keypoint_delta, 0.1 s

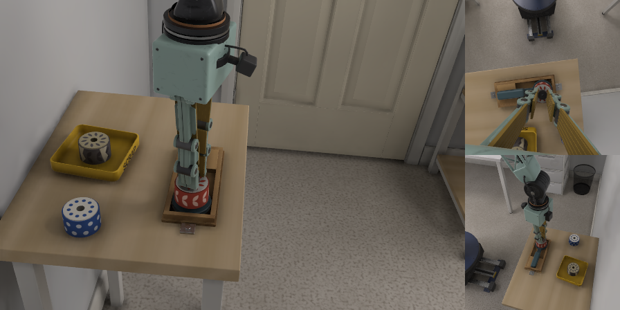R -29 525 661, 0 100 0, -32 0 -95, 23. Camera 609, 4 60 80, 100 -7 0

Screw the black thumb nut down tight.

R500500500507500484493500516
